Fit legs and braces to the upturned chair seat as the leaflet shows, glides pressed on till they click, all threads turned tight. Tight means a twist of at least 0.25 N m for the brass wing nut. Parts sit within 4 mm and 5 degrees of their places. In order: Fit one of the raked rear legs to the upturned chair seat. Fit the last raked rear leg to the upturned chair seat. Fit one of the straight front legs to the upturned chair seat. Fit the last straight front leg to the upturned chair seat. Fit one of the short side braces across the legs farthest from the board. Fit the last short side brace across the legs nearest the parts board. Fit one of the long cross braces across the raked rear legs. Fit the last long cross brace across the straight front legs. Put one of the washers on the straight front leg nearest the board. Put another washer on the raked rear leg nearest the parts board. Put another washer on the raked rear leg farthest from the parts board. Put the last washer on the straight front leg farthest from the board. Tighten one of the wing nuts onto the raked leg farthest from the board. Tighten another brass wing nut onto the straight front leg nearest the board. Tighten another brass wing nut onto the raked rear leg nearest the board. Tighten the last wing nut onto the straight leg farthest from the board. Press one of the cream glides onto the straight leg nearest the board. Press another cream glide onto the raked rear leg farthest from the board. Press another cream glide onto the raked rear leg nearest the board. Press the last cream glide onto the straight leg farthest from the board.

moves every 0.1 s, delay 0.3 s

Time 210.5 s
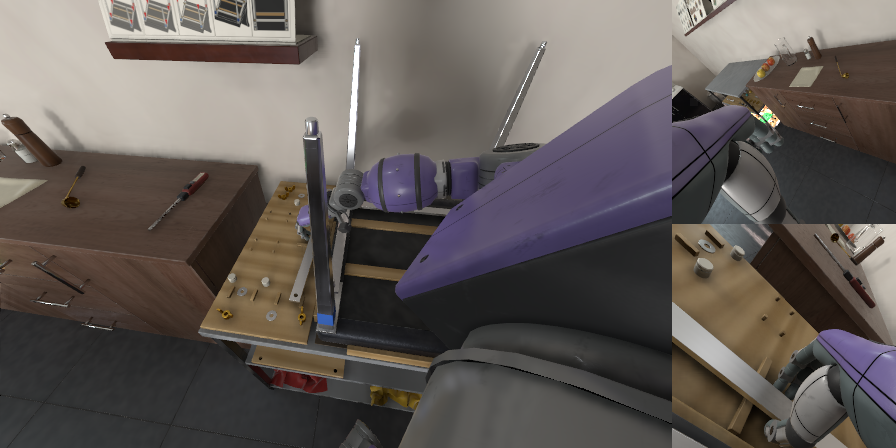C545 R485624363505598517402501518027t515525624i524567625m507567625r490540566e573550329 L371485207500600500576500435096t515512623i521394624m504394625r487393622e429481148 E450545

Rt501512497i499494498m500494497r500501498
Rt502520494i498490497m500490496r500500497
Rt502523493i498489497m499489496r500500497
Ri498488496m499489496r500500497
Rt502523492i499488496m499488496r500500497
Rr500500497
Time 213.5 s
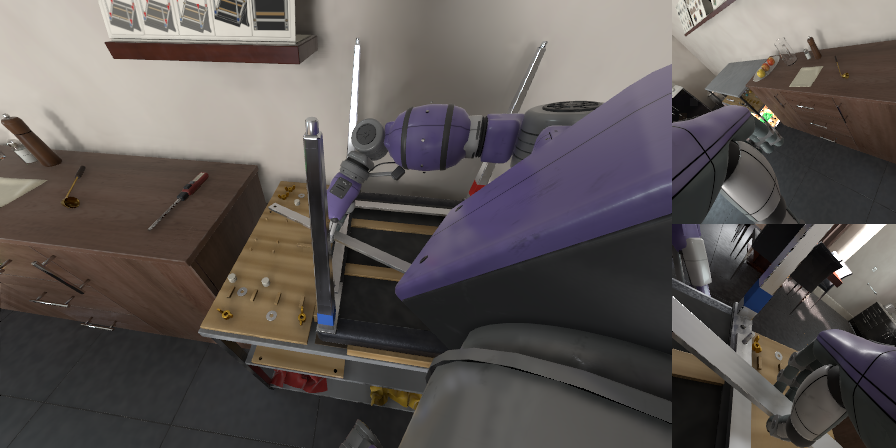C545 R501598340483598503447493415020t515529624i524564625m506564625r490542556e581533327 L371485207500600500576500435096t515512623i521394624m504394625r487393622e429481148 E450545

R555499461502487499500
R553500463501491499500
R547501467501494499500
R539503472
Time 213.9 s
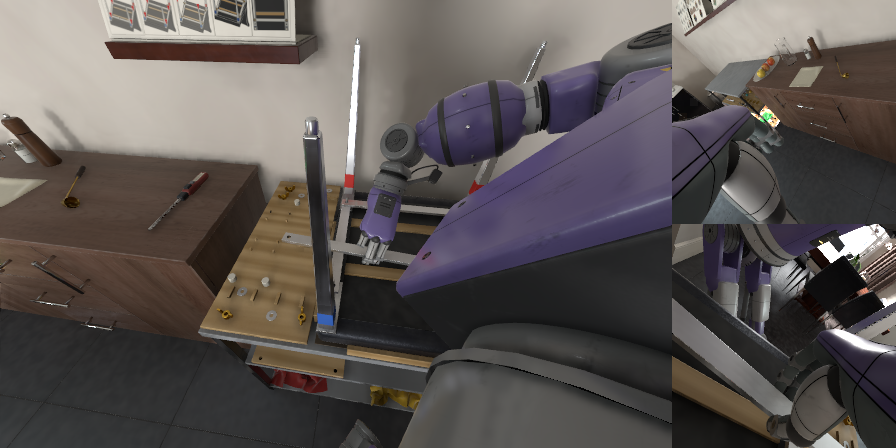C545 R523597325482598503476498403020t515529624i524564625m506564625r490542556e589512319 L371485207500600500576500435096t515512623i521394624m504394625r487393622e429481148 E450545

R529505480
R519508487
R511507493
hold
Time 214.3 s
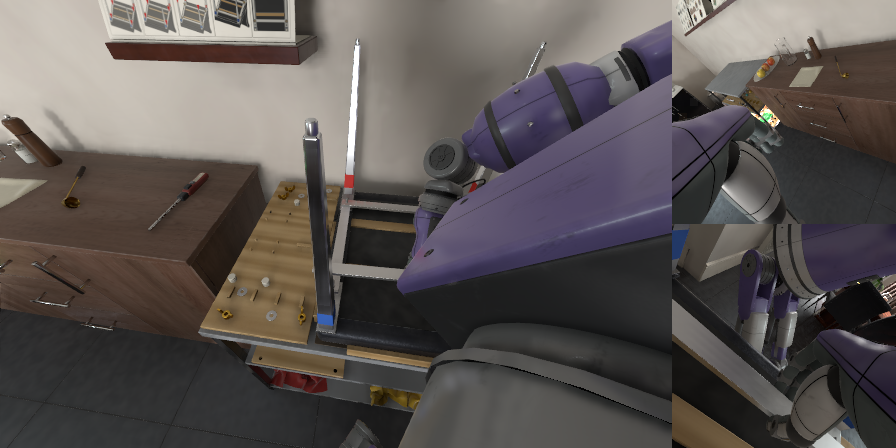C545 R543598311482598503485500401020t515529624i524564625m506564625r490542556e593498307 L371485207500600500576500435096t515512623i521394624m504394625r487393622e429481148 E450545

hold
hold
R500500499500500501500
R501502498501500502500
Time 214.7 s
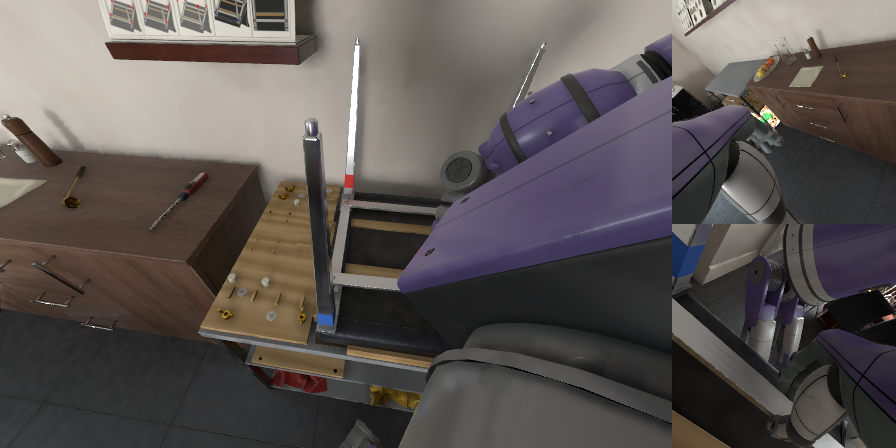C545 R548600307483598503485500401020t515529624i524564625m506564625r490542556e594496305 L371485207500600500576500435096t515512623i521394624m504394625r487393622e429481148 E450545

R501503498501501502500
R500503499
R499502500
R498502500
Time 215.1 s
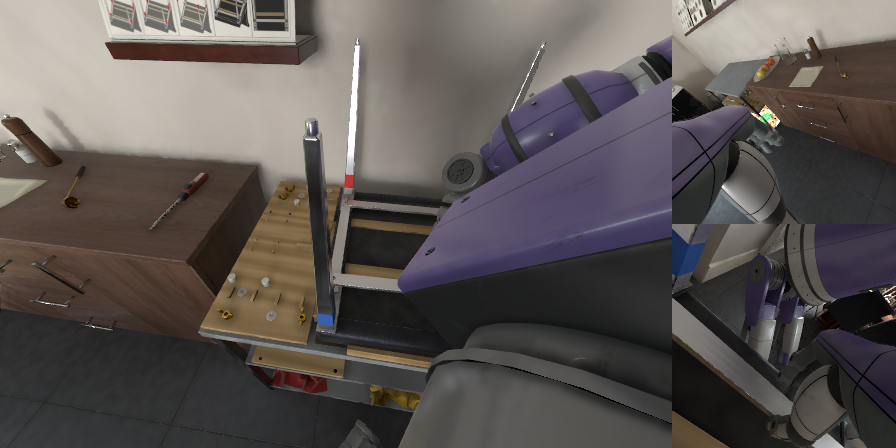C545 R548601307481598503485500401020t515529624i524564625m506564625r490542556e594496304 L371485207500600500576500435096t515512623i521394624m504394625r487393622e429481148 E450545

R499501500
R501500501
R502500500
R502500499
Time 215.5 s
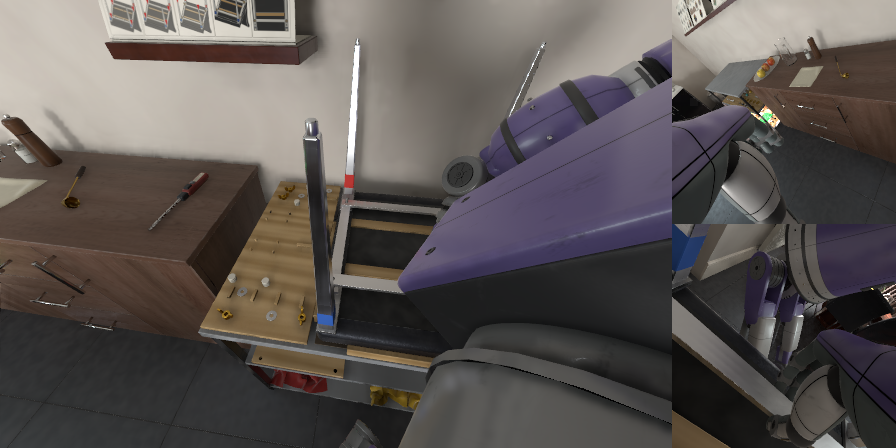C545 R548602306481598504484500401020t515529624i524564625m506564625r490542556e594497305 L371485207500600500576500435096t515512623i521394624m504394625r487393622e429481148 E450545

hold
hold
R500500499
R500502499
R500503499
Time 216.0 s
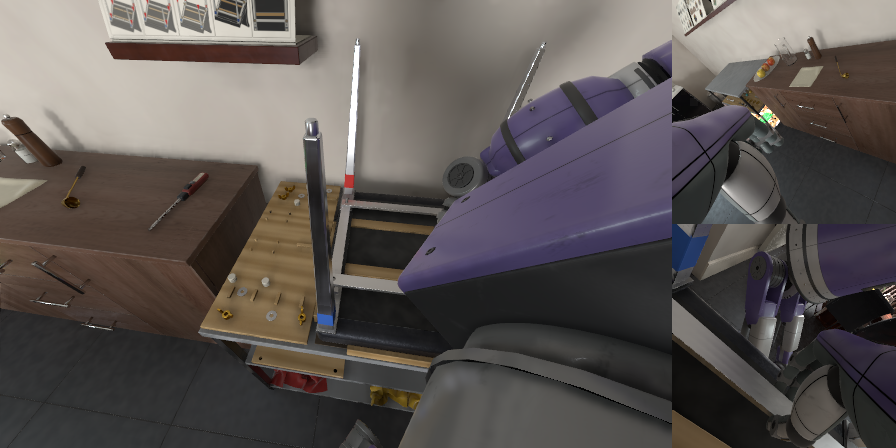C545 R548602306481598504484501401020t515529624i524564625m506564625r490542556e594497305 L371485207500600500576500435096t515512623i521394624m504394625r487393622e429481148 E450545

R500503500
R500502500
hold
R500500501
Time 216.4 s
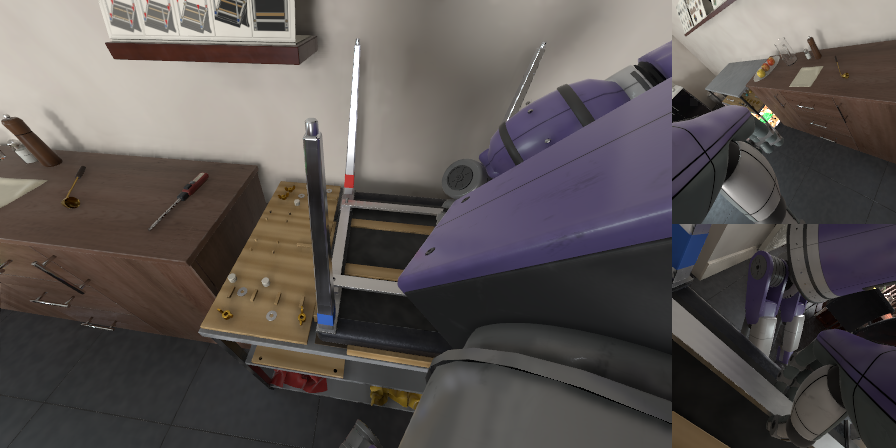C545 R548603306481598504484500401020t515529624i524564625m506564625r490542556e594498305 L371485207500600500576500435096t515512623i521394624m504394625r487393622e429481148 E450545

R500501502500499500500
R500501502
R500500502
Rm500487494r500501500
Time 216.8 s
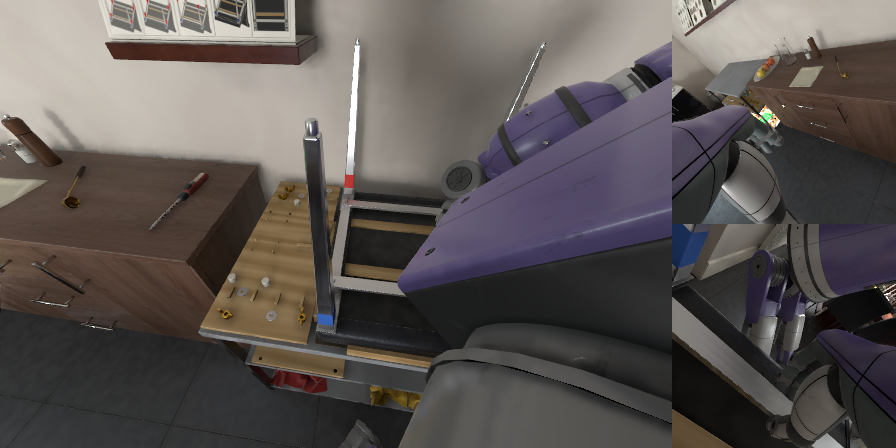C545 R548604306481598504484500401020t515529624i524564625m506564625r490542556e594498306 L371485207500600500576500435096t515512623i521394624m504394625r487393622e429481148 E450545

R500500499
hold
R500501498500501500500
R500502498
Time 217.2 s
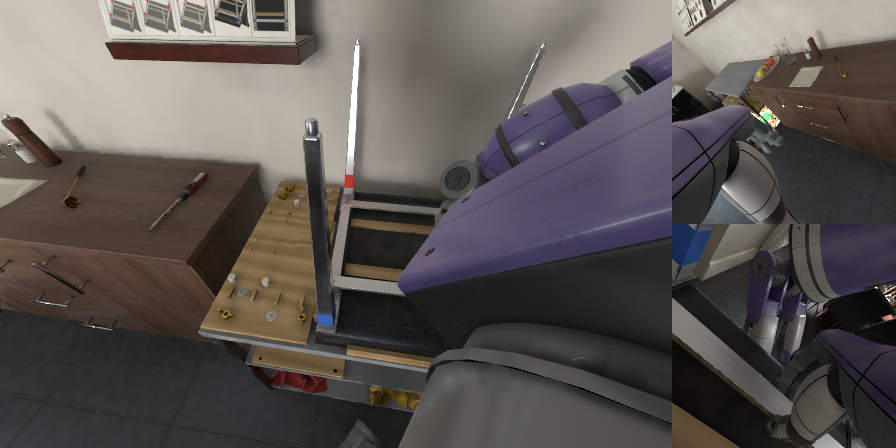C545 R548604307481598503485500401020t515529624i524564625m507564625r490543556e594499306 L371485207500600500576500435096t515512623i521394624m504394625r487393622e429481148 E450545

R500503499500500501500
R501504501
R501505501
R500506500500500501500
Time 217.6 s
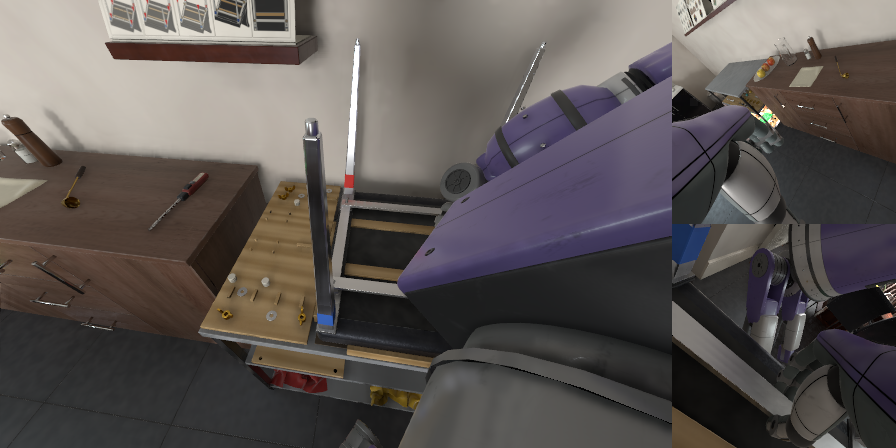C545 R548605306480598504484500401020t515529624i524564625m507564625r490543556e594499306 L371485207500600500576500435096t515512623i521394624m504394625r487393622e429481148 E450545

R500506499
R500505500
R500504500
R500503500
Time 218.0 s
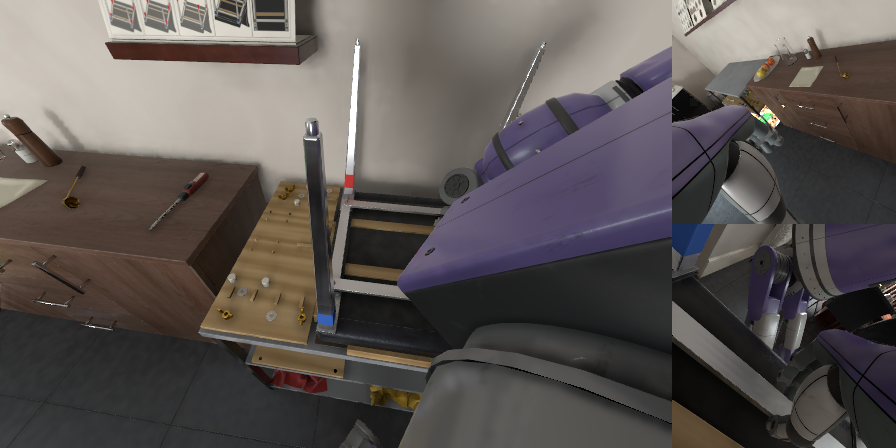C545 R548608306479598503484500401020t515528624i524564625m507564625r490543556e594501307 L371485207500600500576500435096t515512623i521394624m504394625r487393622e429481148 E450545

hold
R500499500
hold
R500500500
hold
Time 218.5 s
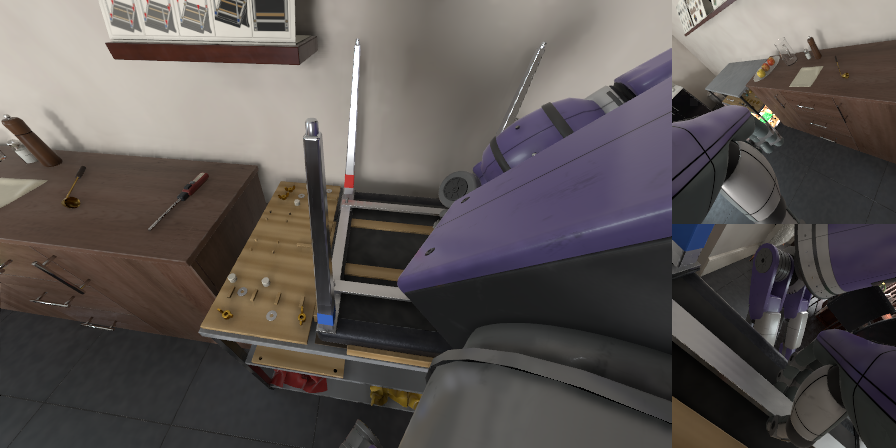C545 R548609307479598504484500401020t515528624i524563625m507564625r490543556e594502308 L371485207500600500576500435096t515512623i521394624m504394625r487393622e429481148 E450545

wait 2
Rt503522493i498490497m499489495
R500501500t501511497i499495499m499495498
Rt500499500i501500500m500499500
Ri500501500m500501500
Rt500499500i500502500m500502500
Rt500499500i500502500m500502500
Rt500497500i500503500m500503500
Rt500496500i500504500m500505500r500498504
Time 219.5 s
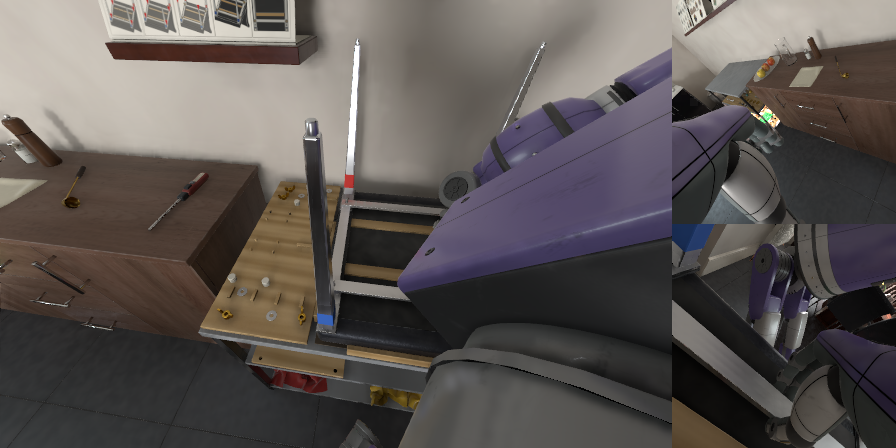C545 R548609306479598504484500401024t515526624i524565625m507565625r490543556e594502308 L371485207500600500576500435096t515512623i521394624m504394625r487393622e429481148 E450545

Ri500504500r500497506
Rm499503500r500498507
Rm499501500r500499505
Rr500500504
hold
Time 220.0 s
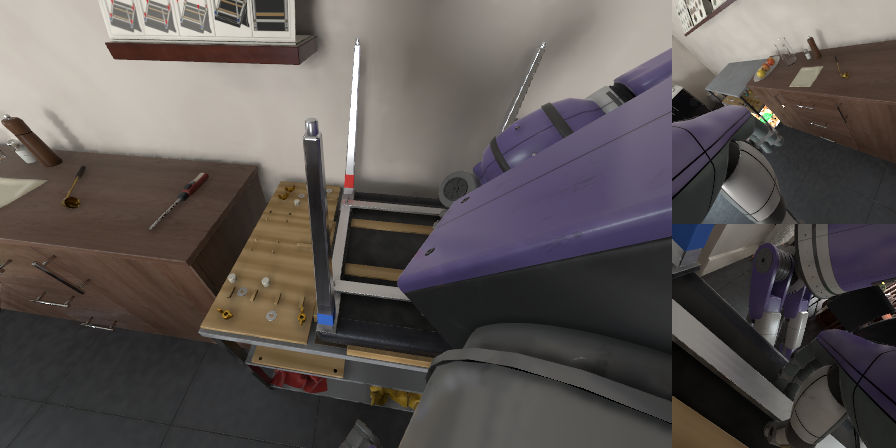C545 R548609306479598504484500401033t515522624i524570625m507570625r490541560e594502308 L371485207500600500576500435096t515512623i521394624m504394625r487393622e429481148 E450545

R497493501
R491483502
R476480506500500499500
R459482511500501497500
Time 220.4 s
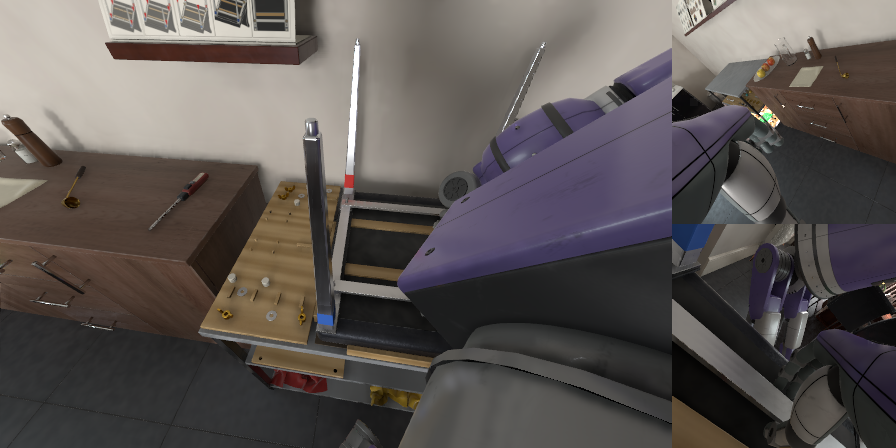C545 R548609306479598504484500401034t515522624i524571625m506571625r490540565e594502308 L371485207500600500576500435096t515512623i521394624m504394625r487393622e429481148 E450545

R447485516499503496500
R443485518499505495500
R443483520499507494500
R445481522499509493500
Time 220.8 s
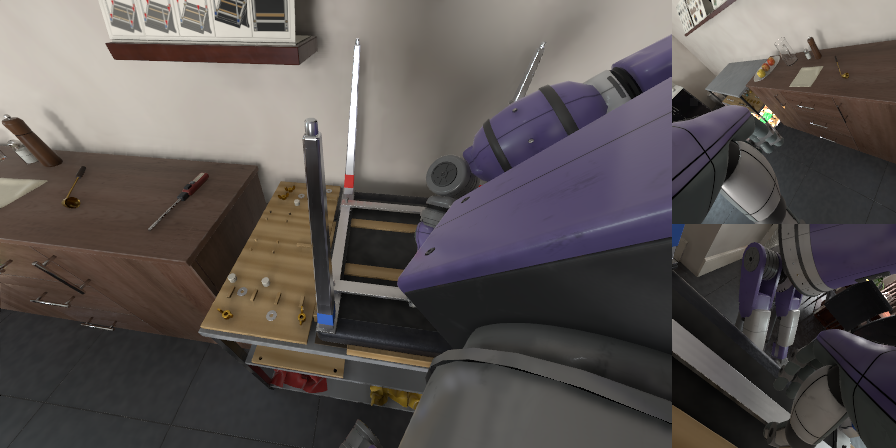C545 R539602309481598504484501401034t515522624i524571625m506571625r490540566e593502310 L371485207500600500576500435096t515512623i521394624m504394625r487393622e429481148 E450545

R450478525498511493500
R455475528497512492500
R466479525498509494500
R477488520499504496500
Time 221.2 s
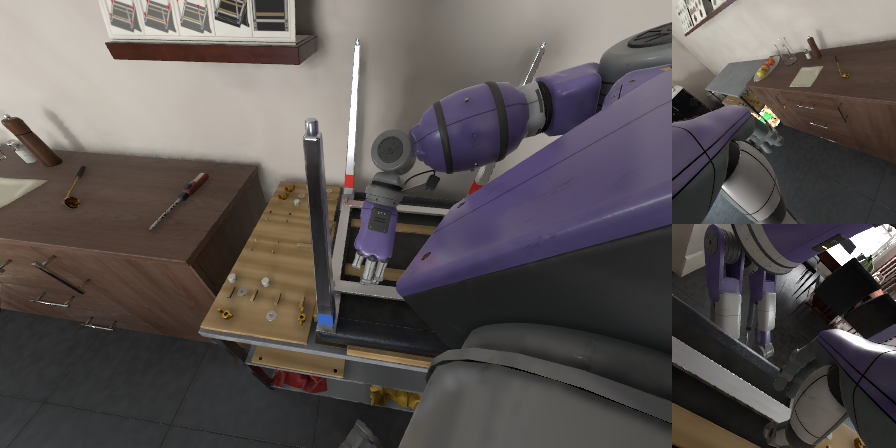C545 R516595318490599503475501403034t515522624i524571625m506571625r490540566e587518322 L371485207500600500576500435096t515512623i521394624m504394625r487393622e429481148 E450545

R489496511499500498500
R496499504
hold
hold
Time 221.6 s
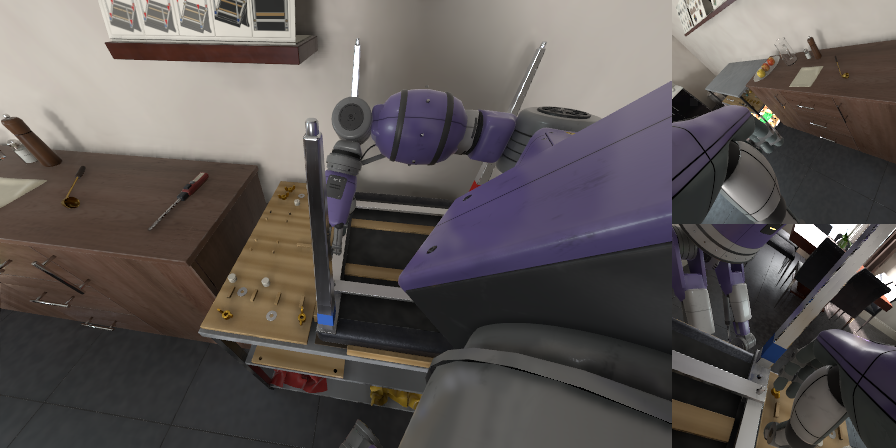C545 R501587328499600500464500407034t515522624i524571625m506571625r490540566e576539330 L371485207500600500576500435096t515512623i521394624m504394625r487393622e429481148 E450545

Ri499501500
Rt500496501i499506501m500495497
Rt500485502i497518502m499483486
Rt500476501i495524501m499473466
Rt501474498i493526497m500481462
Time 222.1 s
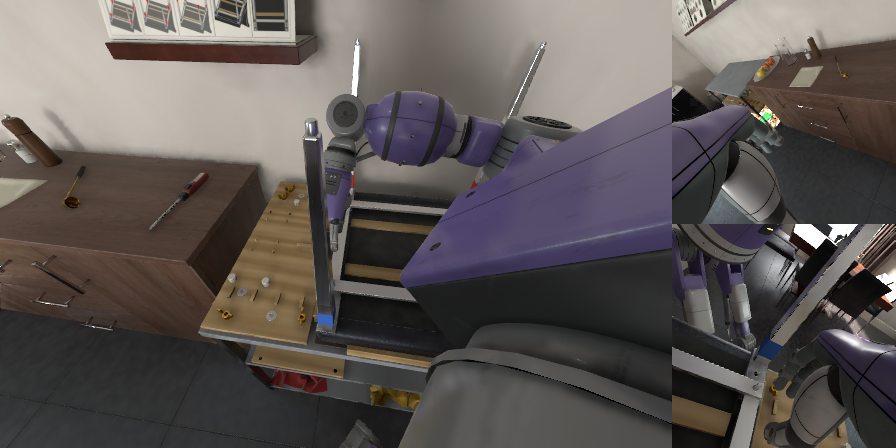C545 R500586329500600500465500406034t515522624i524571625m506571625r490540566e574541331 L371485207500600500576500435096t515512623i521394624m504394625r487393622e429481148 E450545

Rt500481497i494516496m501492468
Rm501498486
Rm500499494
Ri500501500m500500497
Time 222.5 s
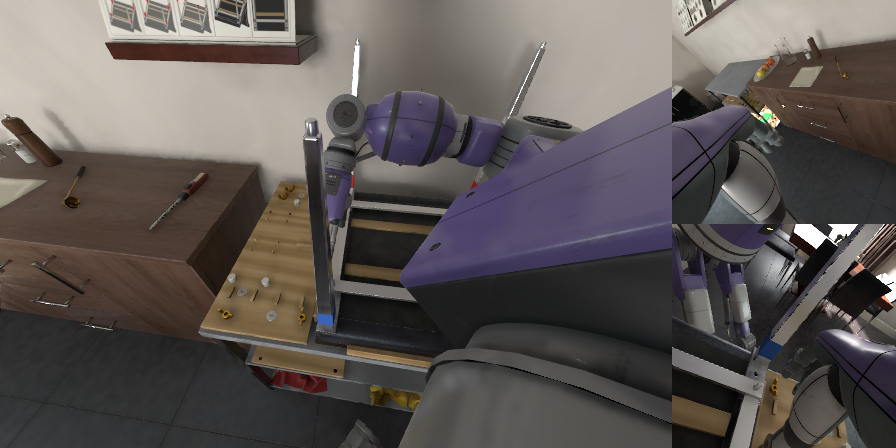C545 R500587329500600500465500406058t515498626i519598626m505545591r490540566e574541331 L371485207500600500576500435096t515512623i521394624m504394625r487393622e429481148 E450545

hold
hold
hold
R486504499t501507501i500497501
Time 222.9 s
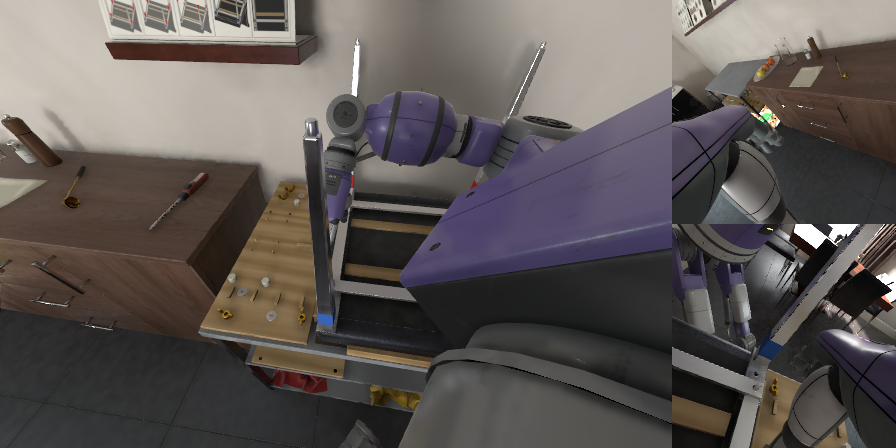C545 R500587329500600500465500406071t515488623i515606624m506543576r490540566e574541331 L371485207500600500576500435096t515512623i521394624m504394625r487393622e429481148 E450545

R471510498t501513501i500492501
R458522498500502500500t500514500i500489502
R450531497500504499500t500511495i500488499
R446536496500508499500t500511489i500488492
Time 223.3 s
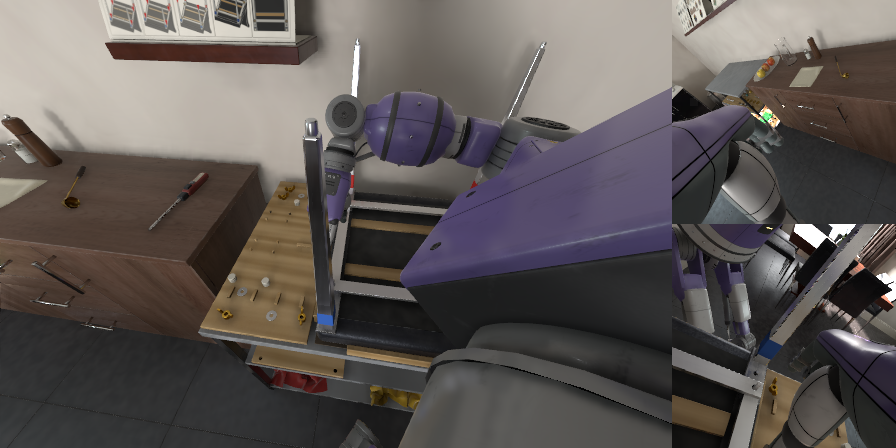C545 R498587329500600500465500406069t515490624i515605624m506544575r490540566e572543331 L371485207500600500576500435096t515512623i521394624m504394625r487393622e428481148 E450545

R444537495500511499500t501511484i500489487e456528499
R443534493500514500500t501510487i501489484
R441532492500515500500t500511493i501490490
R441530492500513499500t500504499i500498499
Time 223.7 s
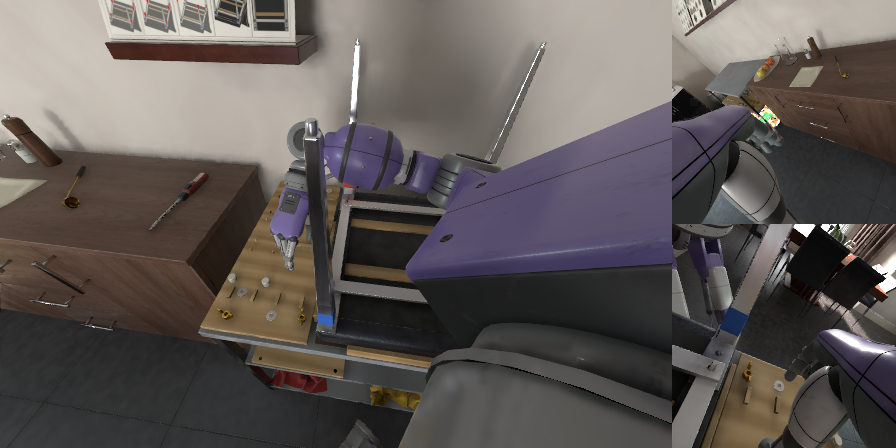C545 R478599327501600499459499409042t516508619i515587623m506544575r490540566e554559333 L371485207500600500576500435096t515512623i521394624m504394625r487393622e429481148 E450545

R444528493501509500500t500504499i500496499m500500499r500500499
R454526494501505500500t500499499r500500501
R468522496501503501500t500502499i500499498r500500501
R485513498i500499500
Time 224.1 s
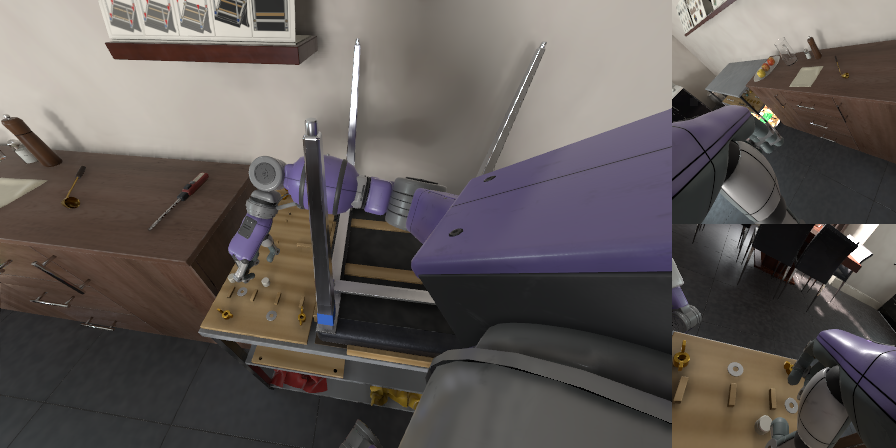C545 R455612324503600497443500418024t516521607i516575609m506544575r490540566e535568331 L371485207500600500576500435096t515512623i521394624m504394625r487393622e429481148 E450545

R495505500t500503499i501494498m500500499r500500498
Rt500499500i500498500m500500501r500500499
Rt500501500i500498500m500500501
R501501499i500501501r500500501
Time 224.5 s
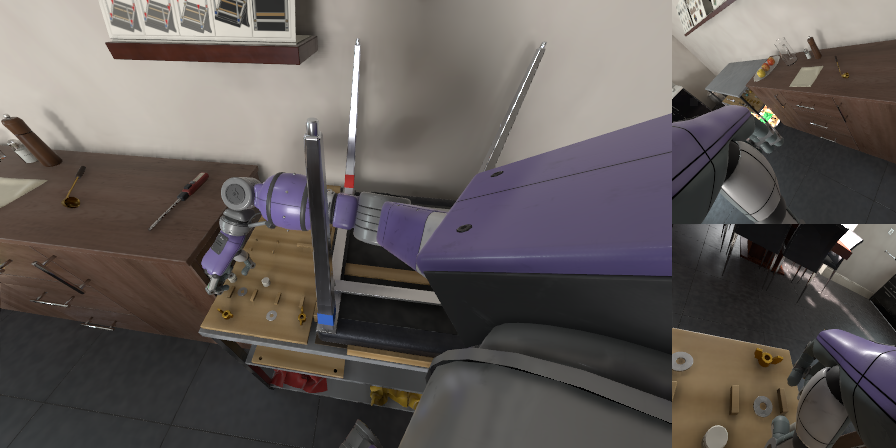C545 R441621323503600498439500421022t516522606i516574608m506544574r490540566e522572327 L371485207500600500576500435096t515512623i521394624m504394625r487393622e429481148 E450545

R504507495499500500500t500502500i500497500m500500499r500500501
R506513491498500501500t501500500i500501500m501500500
R505515493i500501500m500500501
R502514497m500500501
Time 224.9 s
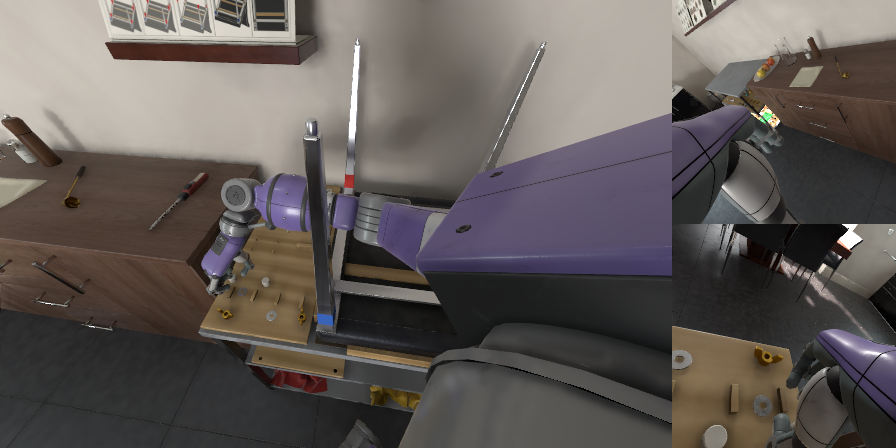C545 R441621322502600498439500421018t516524606i517570607m506544574r490540566e522572327 L371485207500600500576500435096t515512623i521394624m504394625r487393622e429481148 E450545

R500511500
R500508500
R500506500
R500505500
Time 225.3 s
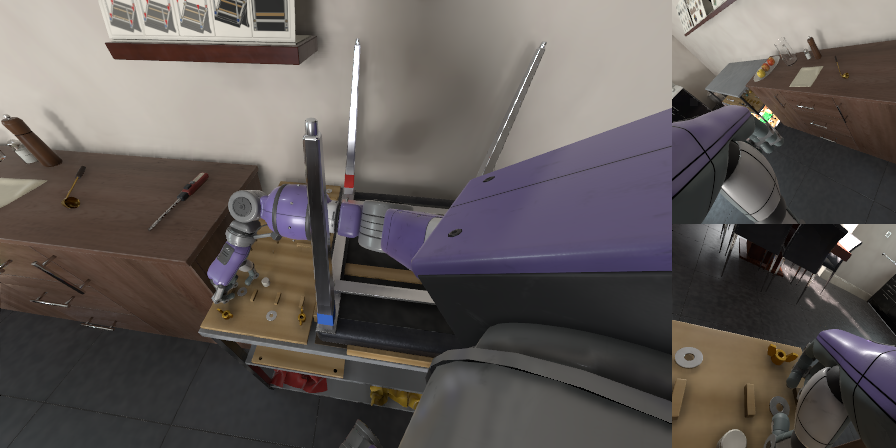C545 R442627320502600496439498421018t517524606i517570607m506544575r490540566e524575326 L371485207500600500576500435096t515512623i521394624m504394625r487393622e429481148 E450545

hold
hold
Rt500502501i500498501
Rt500504501i500495501
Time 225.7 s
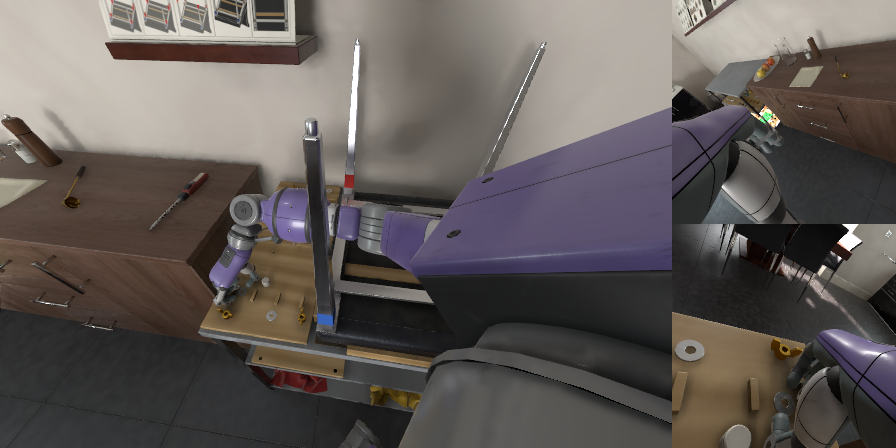C545 R442630320501600496439498421018t517523606i517570607m506544575r490540566e524576325 L371485207500600500576500435096t515512623i521394624m504394625r487393622e429481148 E450545

hold
R501502500t500504500i501495500
Ri501495500
Ri500495500
R500501500t500502500i500495500
Ri500497500
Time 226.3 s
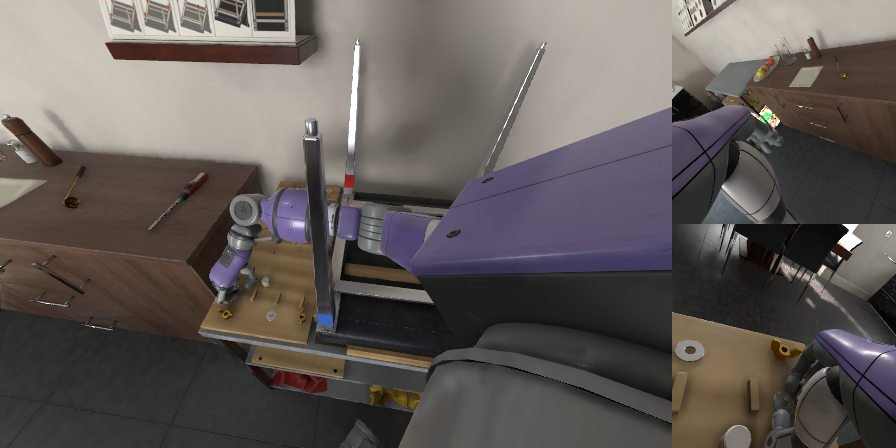C545 R442629320501600496439498421011t517528606i518565608m506544575r490540566e524576325 L371485207500600500576500435096t515512623i521394624m504394625r487393622e429481148 E450545

Rt500501499i500498499m500500499r500500499
Rt501503498i501497498m500500497r500500497
Rt500503498
Rt500504499i501494498m500500497r500500497
Rm500500497r500500497
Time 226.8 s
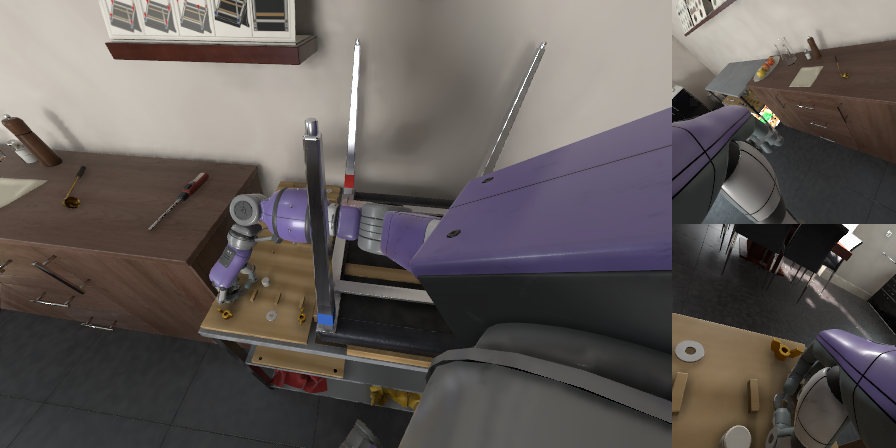C545 R442629320501600496439498421009t517529607i518562608m506544574r490540566e524576325 L371485207500600500576500435096t515512623i521394624m504394625r487393622e429481148 E450545

hold
Rt500503498m500500497r500500497
hold
Rm500500497r500501498
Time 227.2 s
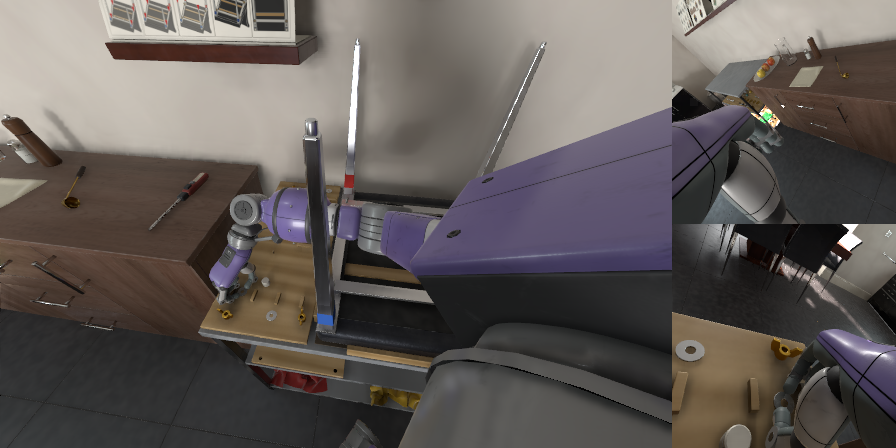C545 R442629320501600496439498421008t518529607i518562608m506544570r490540562e524576325 L371485207500600500576500435096t515512623i521394624m504394625r487393622e429481148 E450545

R500499500
R500494500m500501498r500501499
R501488500
R505485500
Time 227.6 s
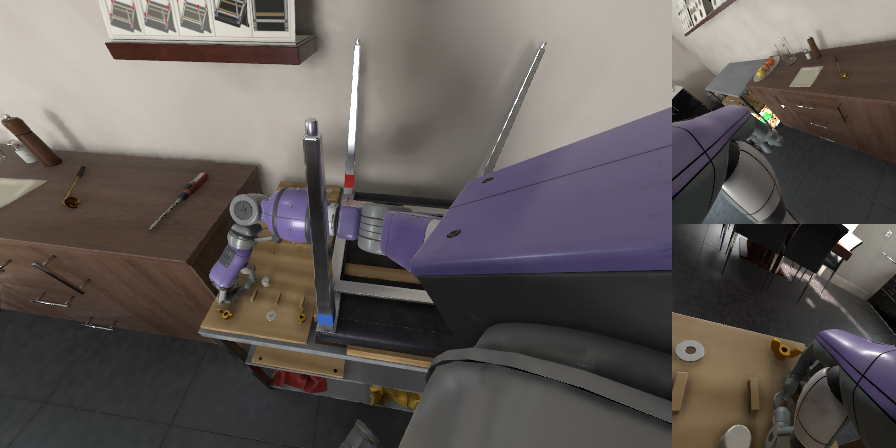C545 R442629320501600496439498421008t518529607i518562608m506544567r490541559e524576325 L371485207500600500576500435096t515512623i521394624m504394625r487393622e429481148 E450545

R511485500
R523485500
R533485500
R545483500500501499500
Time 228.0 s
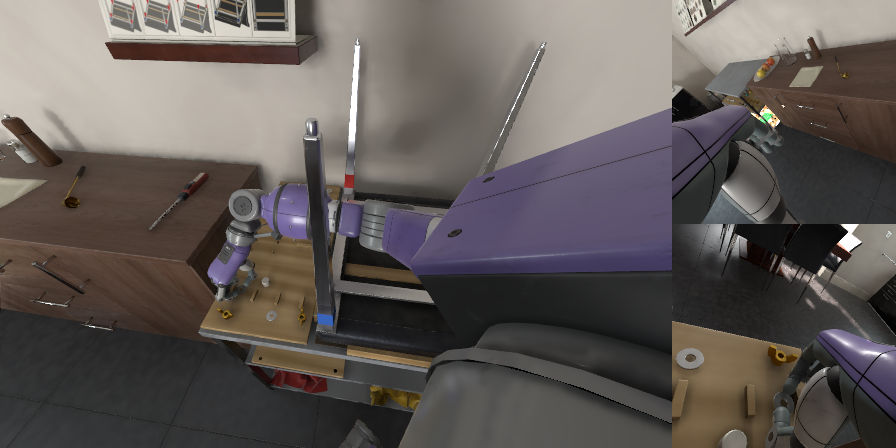C545 R443625320501600496439498421009t518530607i518562609m506545565r490542558e525575326 L371485207500600500576500435096t515512623i521394624m504394625r487393622e429481148 E450545

R552482499
R559479498
R559478498500500499500
R555478498
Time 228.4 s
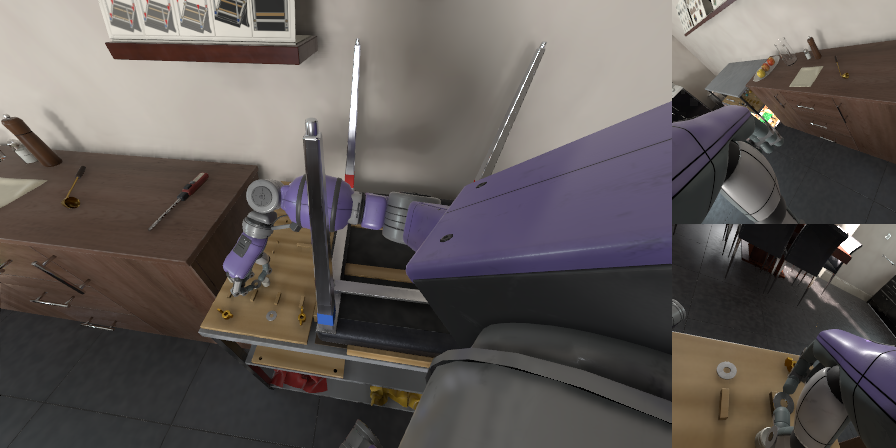C545 R456619320501600497438499421009t518530607i518562609m506545565r490542558e539572329 L371485207500600500576500435096t515512623i521394624m504394625r487393622e429481148 E450545

R549479498
R540481498
R532484498
R522489499
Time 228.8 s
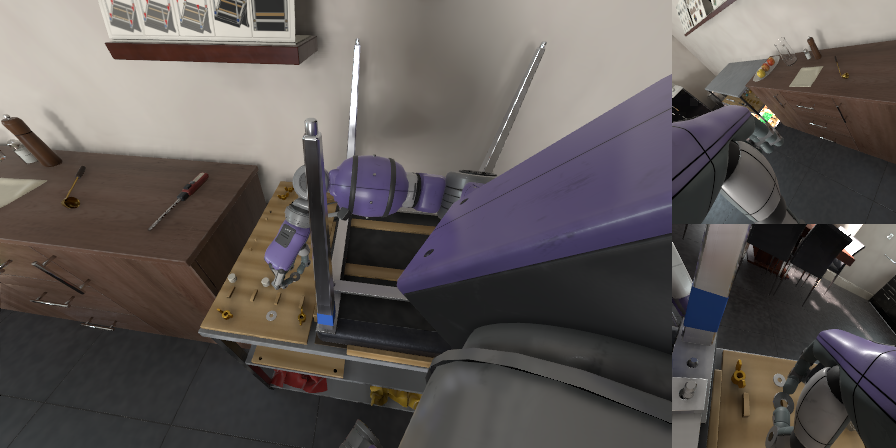C545 R480610319502600498438500422009t518530607i518562609m506545565r490542558e564561330 L371485207500600500576500435096t515512623i521394624m504394625r487393622e429481148 E450545

R514494500
R506498500
hold
hold
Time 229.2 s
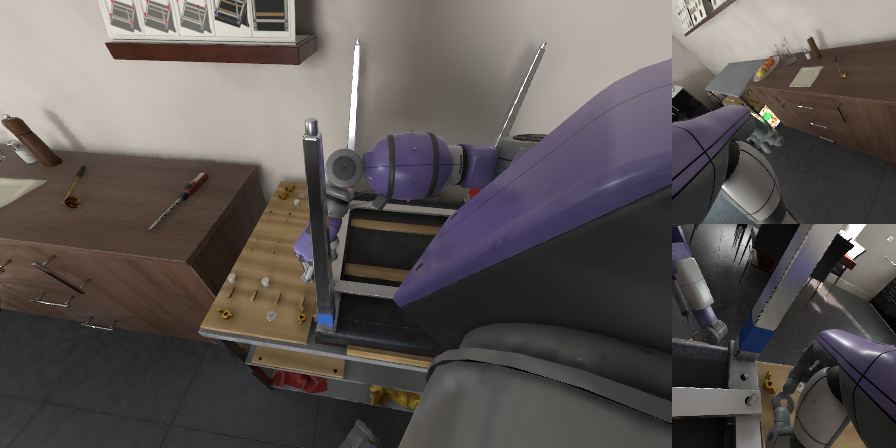C545 R494603318502600498438500422009t518530607i518562609m506545565r490542558e577545329 L371485207500600500576500435096t515512623i521394624m504394625r487393622e429481148 E450545

hold
R504502497
R507503493
R508504491
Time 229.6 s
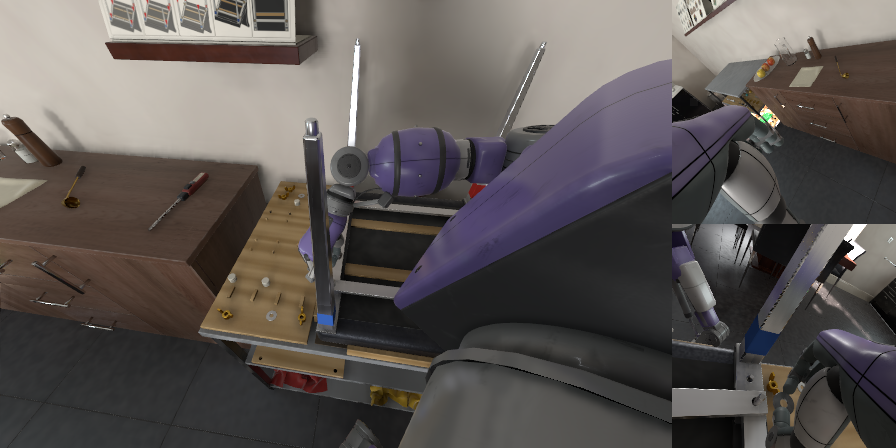C545 R496602318503600497438500422009t518530607i518562609m506545565r490542558e578543328 L371485207500600500576500435096t515512623i521394624m504394625r487393622e429481148 E450545

R508504492
R505504495
R502504498
R500503500
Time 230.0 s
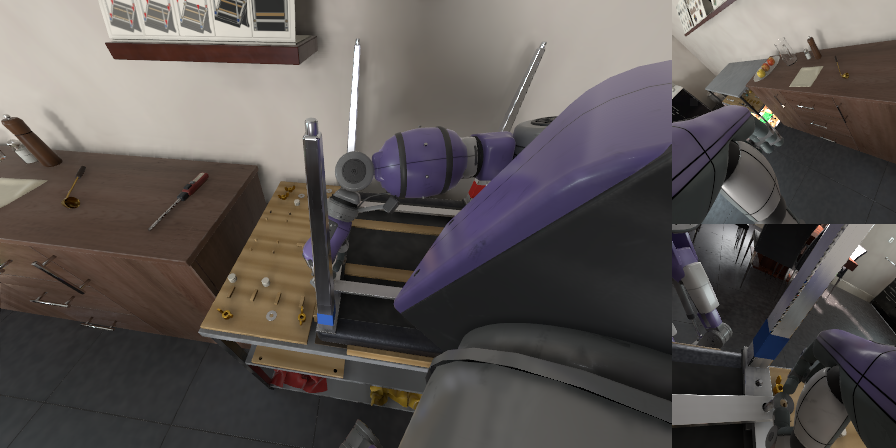C545 R498604315503600497438500422009t518530607i518562609m506545565r490542558e579540328 L371485207500600500576500435096t515512623i521394624m504394625r487393622e429481148 E450545

hold
hold
hold
Rt498503498m500500499r500501499
